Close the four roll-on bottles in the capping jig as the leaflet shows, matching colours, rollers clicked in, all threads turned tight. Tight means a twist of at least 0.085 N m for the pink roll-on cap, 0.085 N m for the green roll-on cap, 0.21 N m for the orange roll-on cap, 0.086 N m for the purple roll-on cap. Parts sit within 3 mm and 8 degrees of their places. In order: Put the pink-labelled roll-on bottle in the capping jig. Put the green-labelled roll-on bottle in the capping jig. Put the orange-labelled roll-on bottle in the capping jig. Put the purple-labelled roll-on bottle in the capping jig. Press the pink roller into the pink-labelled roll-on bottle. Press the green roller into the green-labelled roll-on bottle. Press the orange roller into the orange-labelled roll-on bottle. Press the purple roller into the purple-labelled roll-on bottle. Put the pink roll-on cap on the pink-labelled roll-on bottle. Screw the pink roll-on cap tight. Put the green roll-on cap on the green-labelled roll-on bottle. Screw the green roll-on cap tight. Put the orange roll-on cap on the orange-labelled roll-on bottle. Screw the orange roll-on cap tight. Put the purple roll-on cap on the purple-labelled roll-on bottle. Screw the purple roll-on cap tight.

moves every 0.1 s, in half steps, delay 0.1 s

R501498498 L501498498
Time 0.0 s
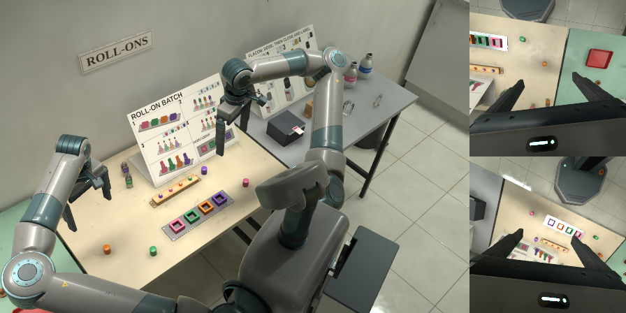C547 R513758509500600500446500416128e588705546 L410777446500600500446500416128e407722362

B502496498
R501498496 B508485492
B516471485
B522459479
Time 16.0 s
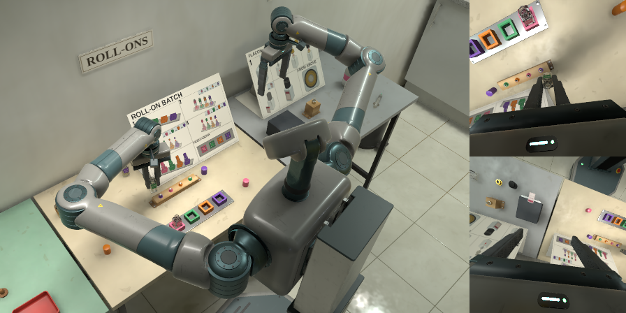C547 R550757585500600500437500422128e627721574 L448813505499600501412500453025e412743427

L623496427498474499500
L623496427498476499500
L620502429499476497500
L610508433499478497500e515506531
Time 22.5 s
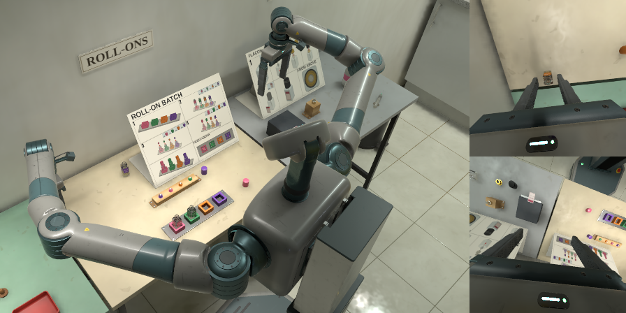C547 R549757586500600501437501422128e627721574 L367822484500600500568500427051e406747408

L501522498
hold
hold
hold
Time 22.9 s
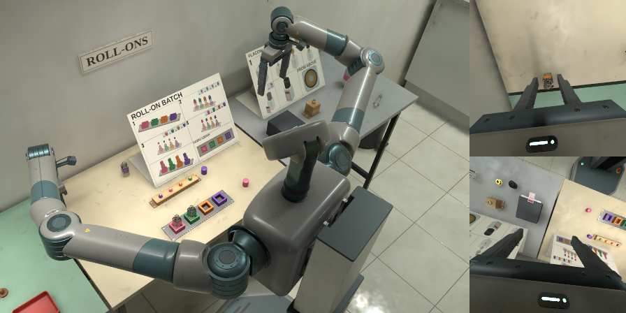C547 R549757586500600501437501422128e627721574 L367826484500600500568500427051e406749408

L500498496500500500460
L500498496500500500460
L501498498500500500460
L501498498500500500490
L501498498500500500490
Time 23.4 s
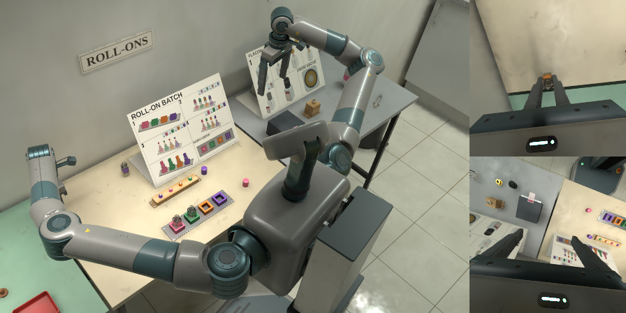C547 R549757586500600501437501422128e627721574 L367826484500600500568500427025e406749408

L502498497500500500490
hold
hold
hold
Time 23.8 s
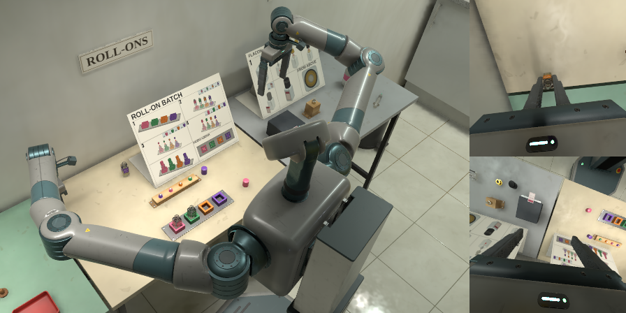C547 R549757586500600501437501422128e627721574 L367826484500600500568500427025e406749408

hold
hold
L501472498
L504444497
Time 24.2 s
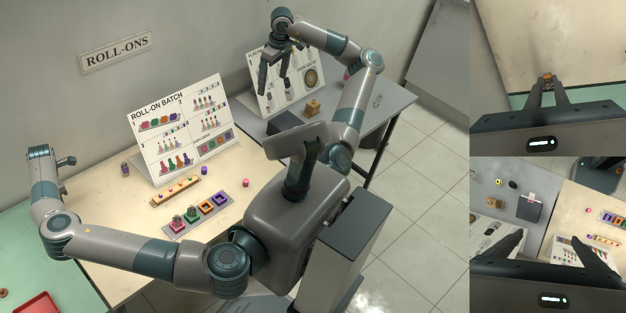C547 R549757586500600501437501422128e627721574 L367826484500600500568500427025e406749408

L518408501
L538392501
L571400503
L600424505500502500500
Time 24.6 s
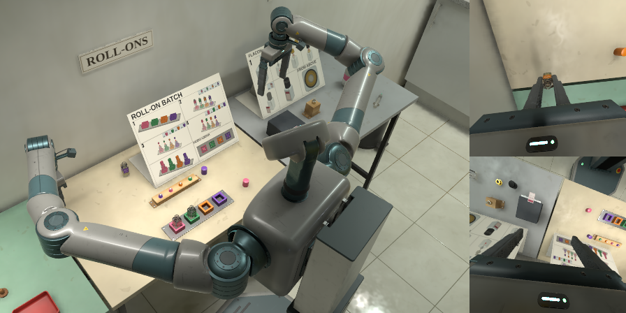C547 R549757586500600501437501422128e627721574 L370814484500600500568500427025e405743406

L621456508
L635478509
L638492511
L641498510
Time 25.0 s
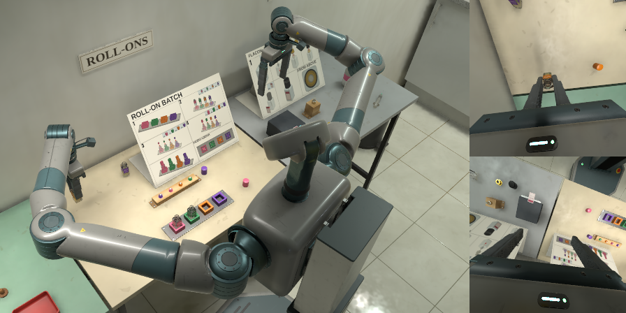C547 R550757585500600500437500422128e627721574 L388804486499600500567501426025e405738402

L641500510
L643500511
L643500511
L643500511e508492539
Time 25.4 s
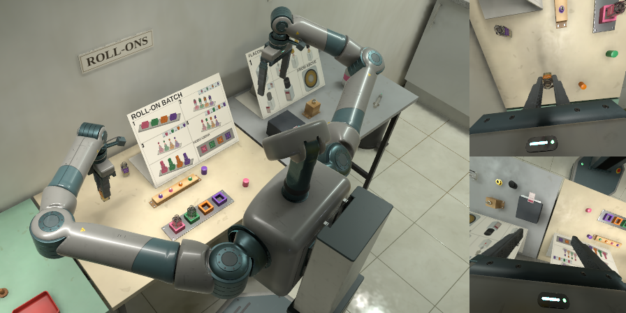C547 R549757586500600500437500422128e627721574 L411804488499600500567501426025e405738403

L641500510499502497500e510492547
L641498510
L641498510
L640498512
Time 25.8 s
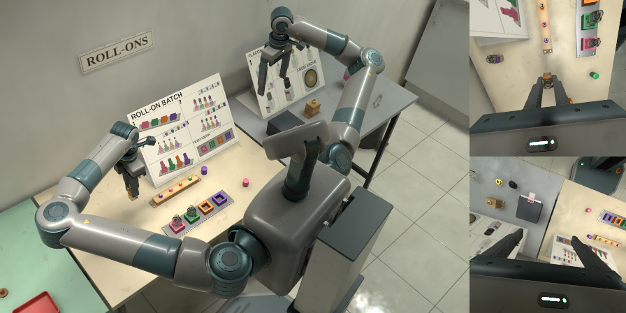C547 R549757586500600500437501422128e627721574 L434804490499600500567500426025e407736410

L640498512
L641498510501502498500
L639498509
L639500509
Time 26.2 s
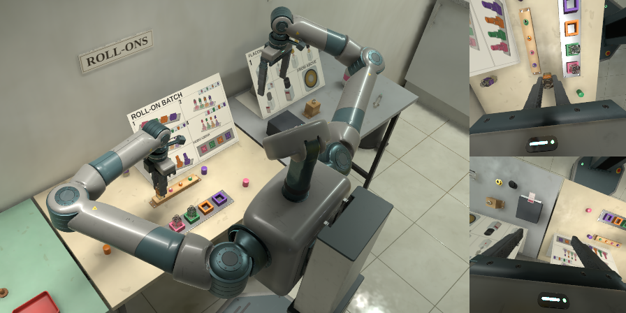C547 R549757586500600501437501422128e627721574 L457804493499600500567500425025e410736422

L638504511
L637512510
L621534508
L600556505
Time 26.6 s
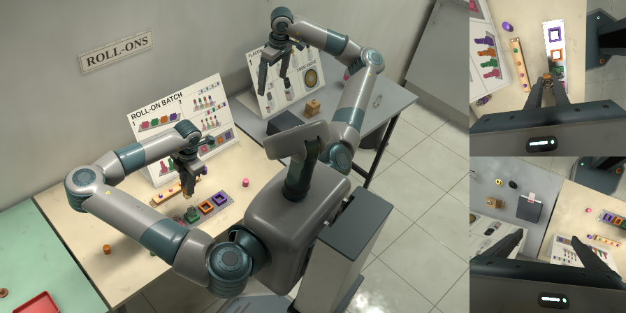C547 R549757586500600501437501422128e627721574 L480805495499600500566500425025e418736438

L565562502
L534554501
L513534498
L504516497
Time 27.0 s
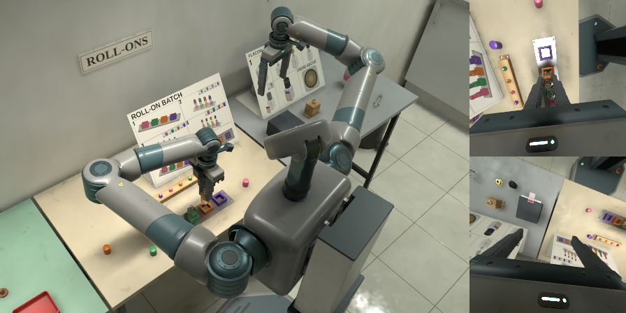C547 R550757586500600500437500422128e627721574 L493814496500600500566500425025e424742447

hold
hold
hold
hold
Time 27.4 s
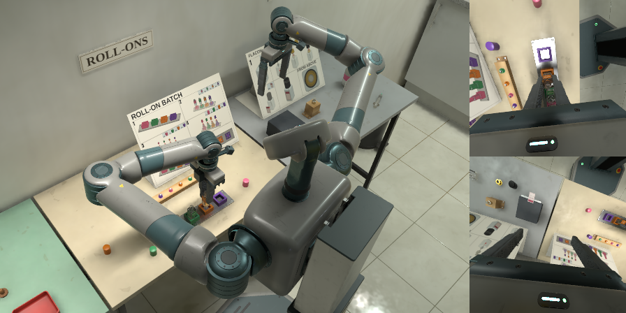C547 R549757585500600501437501422128e627721574 L494817496500600500566500425025e424744448

hold
hold
L499508497e499500502
L498520495
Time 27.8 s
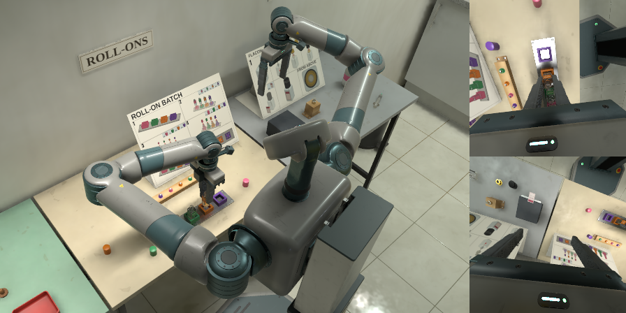C547 R549757586500600501437501422128e627721574 L494817496500600500566500425025e424744448

L498530495
L500534496
L501532498
L501524498
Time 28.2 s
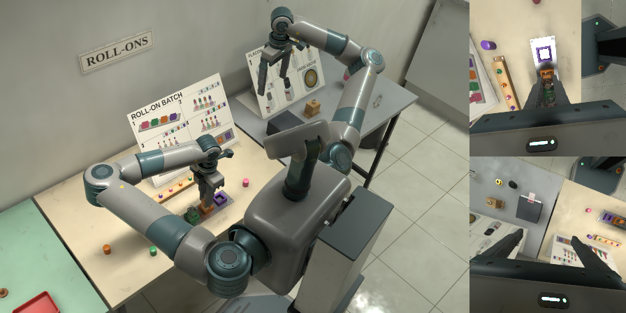C547 R549757586500600501437501422128e627721574 L493821496500600500566500425025e424746448

L501514498
hold
hold
hold
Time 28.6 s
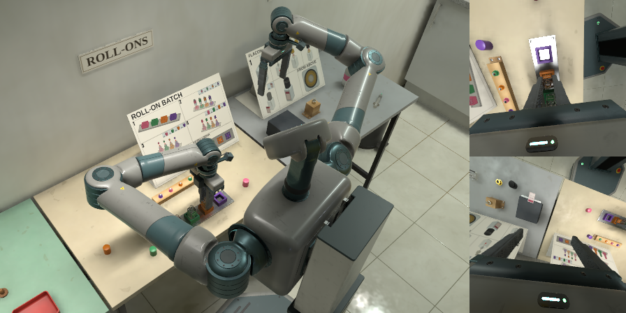C547 R549757586500600501437501422128e627721574 L494824496500600500566500425025e424748448

L499500497
L499500497500500500513
hold
hold
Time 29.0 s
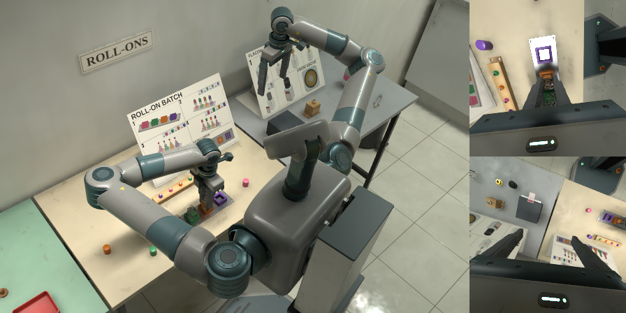C547 R550757586500600501437500422128e627721574 L493824496500600500566500425039e424748448

hold
L501494498
L501472498
L499448497500494500500
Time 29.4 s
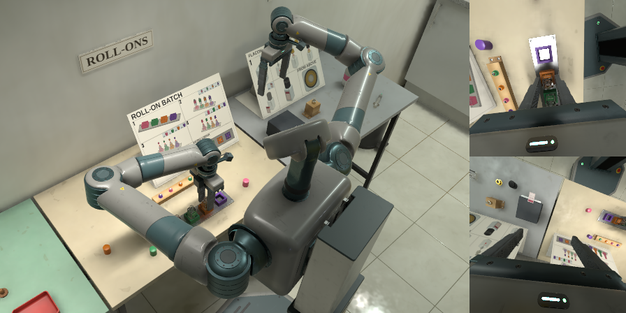C547 R549757586500600501437501422128e627721574 L493825496500600500566500425038e424748448

L488432498499462502500
L474430497495424504500
L453444499493390505500
L437460502491372504503e480470470
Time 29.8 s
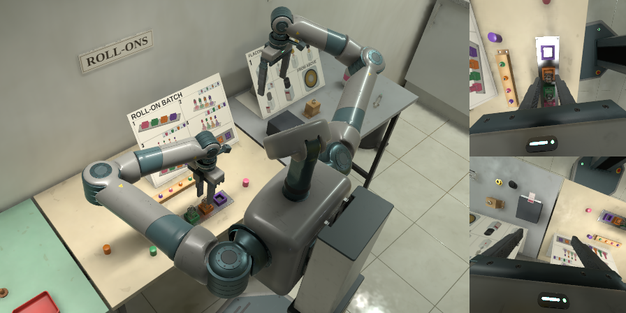C547 R550757586500600501437501422128e627721574 L492815496499600499578500438038e423742447

L426476502490366501500e474482460
L421488502488364500500e473490458
L420494504489362499500e470498451
L423496507490362497500e471498449
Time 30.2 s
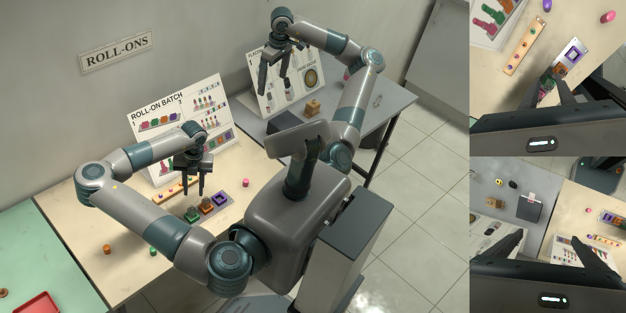C547 R549757586500600501437501422128e627721574 L481810496501600493600499508041e420738441

L422496512491362495500
L423498515492364493503
L423498519493364492500
L422500521496364491500
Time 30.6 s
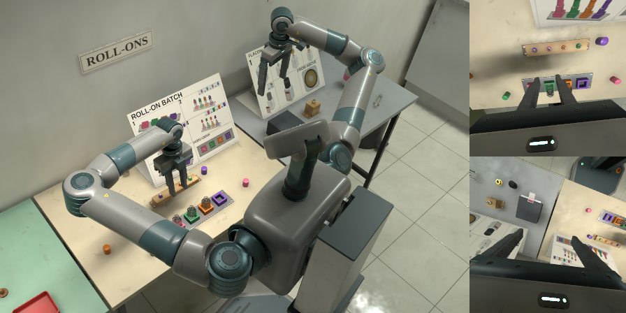C547 R549757586500600501437500422128e627721574 L468810498511599492564500577044e415738432

L424498526499362490500
L422498530501366489500
L417498534500388491500
L410498539502418492503
